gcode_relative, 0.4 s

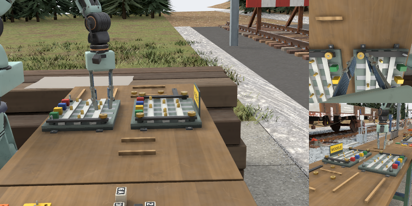R 415 -1 95, 1 0 -100, -97 -24 -1, 37. Base. Camera 573 -1440 439, 2 97 -24, 100 -2 -2

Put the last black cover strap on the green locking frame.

M100 (base) 0.0 4.5 0.0
